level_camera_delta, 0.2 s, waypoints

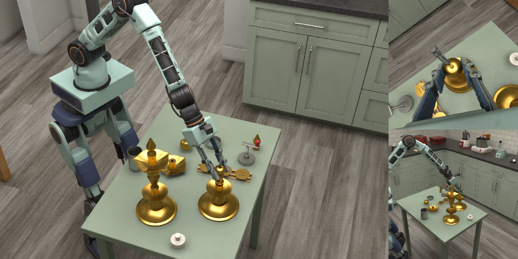R 78 1151 1129, 43 82 -38, -67 1 -74, 37. Base. Camera 2132, 0 65 76, 100 1 0

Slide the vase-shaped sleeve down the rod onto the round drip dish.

R498505499500500500490 B500500500
